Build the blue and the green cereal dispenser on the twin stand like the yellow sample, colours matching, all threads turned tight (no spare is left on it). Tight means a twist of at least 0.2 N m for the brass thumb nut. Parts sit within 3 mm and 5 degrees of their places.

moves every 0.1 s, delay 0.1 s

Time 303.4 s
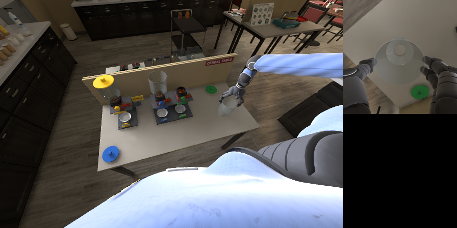C555 R621692408500600500407500536115t500429677i515567678m485566678e671554327 E485556

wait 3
R496489499
R492479499
R482468500
R471462500
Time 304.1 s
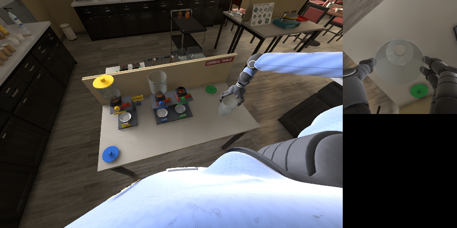C555 R619689408500600501407500536115t500429677i515567678m485566678e672553326 E485556

R463458501
R461457501501500499500e492487513
R461458501e489486516
R461458501502499499500e490486515
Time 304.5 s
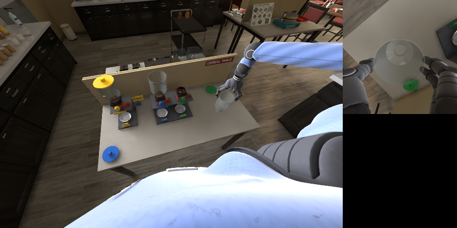C555 R606673408501600502407500536115t500428677i515567678m485566678e670550329 E485556

R461459501e489488516
R461458500502500499500e487486517
R461458500502500499500e485485518
R462457500e486484517
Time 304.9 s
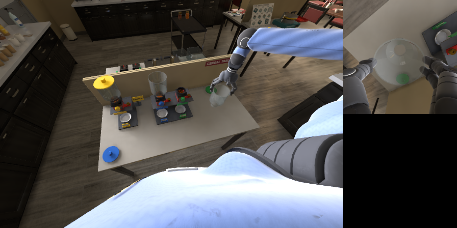C555 R588654409502600506406500535115t500428677i515567678m485566678e664541338 E485556

R461458500501499499500e484483519
R460460500502499499500e480482521
R458461501502500499500e478480522
R457463501502500499500e475478523
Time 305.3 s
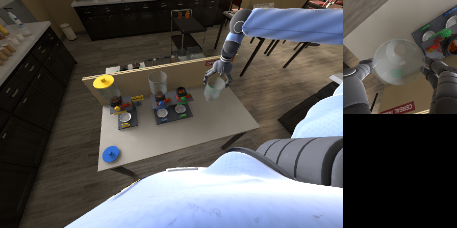C555 R574639410503600508406500535115t500428677i515567678m485566678e658535344 E485556

R454467502e471468523
R451471503502499500500e463453522
R449475504502500500500e457444520
R448479504502500499500e451445520
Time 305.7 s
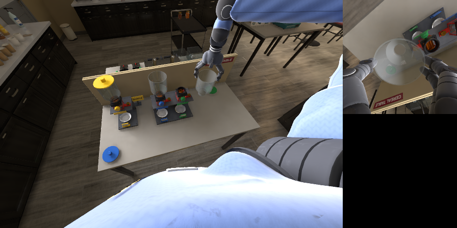C555 R555626412504599511406500534115t500428677i515567678m485566678e644520354 E485556

R448483506e452461521
R447487507e455478522
R449494506e459491522
R454499506e462497521
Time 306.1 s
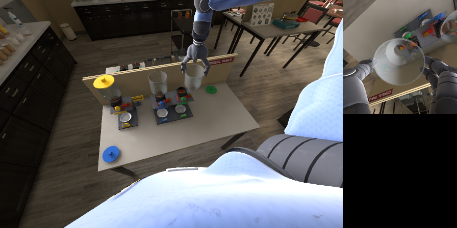C555 R533619415506599513406501534115t500428677i515567678m485566678e623502364 E485556

R466505504e473502516
R479508501
R491506499
hold
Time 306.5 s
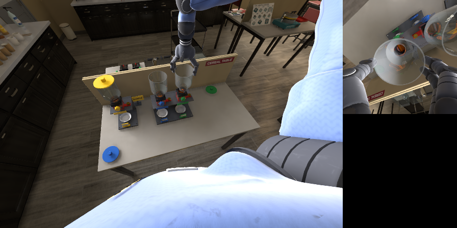C555 R519621417506599513406501534115t500428677i515567678m485566678e610501371 E485556

hold
hold
hold
R497500499501500500500
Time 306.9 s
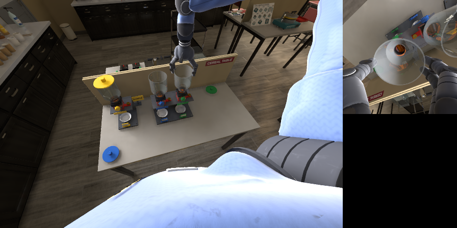C555 R518622417505599513406500534115t500428677i515567678m485566678e609501371 E485556

R496503500
R497503500
R499502499
R499501498
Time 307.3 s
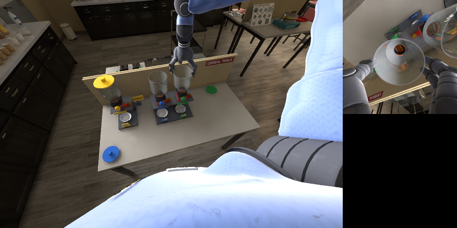C555 R517623418505599513406500534115t500428677i515567678m485566678e609502372 E485556

R499500496
R498499495
R498499495
R499498500497500501500
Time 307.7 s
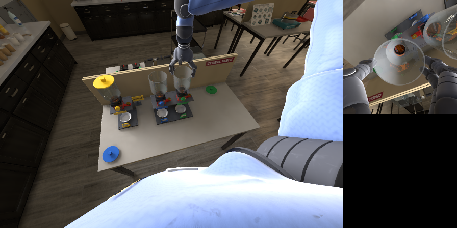C555 R517624417505599514406500534115t500428677i515567678m485566678e609503372 E485556

R501498506494500502500
R503499509494500503500
R503500509494500503500
R503500508494500502500
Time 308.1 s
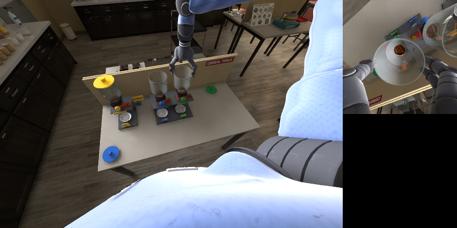C555 R518625419502600507406500534115t500428677i515567678m485566678e610505373 E485556

R502501507496500501500
R501504504498500501500
R500505501
R500503499
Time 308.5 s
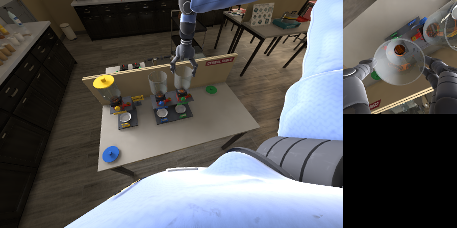C555 R519626422500600500406500534115t500428677i515567678m485566678e610507373 E485556

hold
R499498498
hold
R499498498t500518501i500485500m500486500
Rt500506501i500495501m500495501
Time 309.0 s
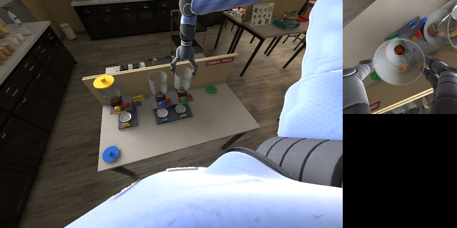C555 R519628422500600500406500534117t500428677i515567678m485566678e611508373 E485556

Rt500499500i500501500m500501500
R499497499t500498500i500502500m500502500
R499496498t500497500i500503500m500503500
R499490498t500497500i500504500m500504500e498494499
R499483498t500496500i500506500m500506500
R499480498t500499500i500504500
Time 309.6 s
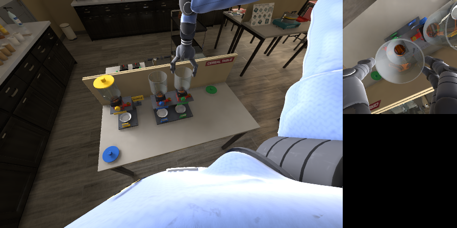C555 R519626422500600501406500534125t500424677i515571678m485570679e610507373 E485556

R499483498
R499489499
Rt500501500
hold
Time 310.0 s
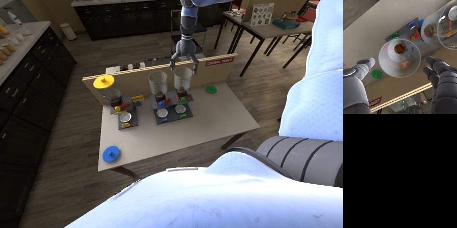C555 R519620422500600501406499534128t500423677i515574678m485574679e611504372 E485556

hold
R507493504t500505500i500496500m500497500
R516488510t500512500i500488500m500489500
R528487519t500512500i500488500e513498492
